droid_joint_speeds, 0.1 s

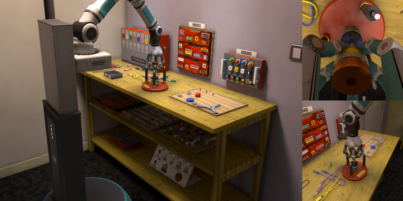R joints -15 42 96 0 42 143, 609 147 150, 0 0 -100, -61 -79 0, 39, tips 0 -31 146, 27 -9 147, 16 21 146, -15 20 146, -29 -9 146. Torso joints 837. Base. Camera -574 -1649 704, 51 79 -35, 84 -54 1

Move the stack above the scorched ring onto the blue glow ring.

[0.00, -0.01, 0.01, 0.00, 0.00, 0.00, 0.84, 0.000, 0.000, 0.000, 0.000, 0.000, 0.000, 0.000, 0.000, 0.000, 0.000, 0.000, 0.000, 0.000, 0.000, 0.000, 0.000, 0.000, 0.000, 0.00]
